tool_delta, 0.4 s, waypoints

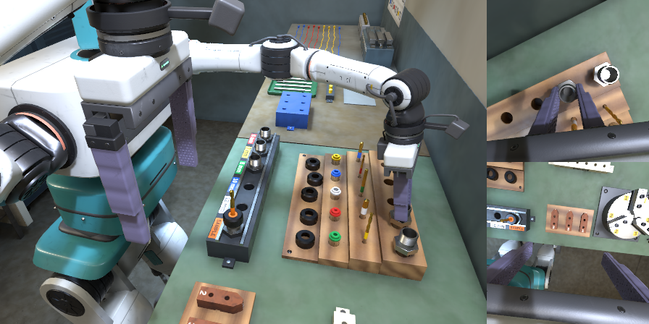R -97 253 313, 0 100 0, -25 0 -97, 128. L 320 490 527, 18 98 -10, -50 0 -87, 30. Base. Camera 581, -1 57 82, 100 2 0

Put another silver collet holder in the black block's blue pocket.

R500500500 L506501464500500500490 B500500500
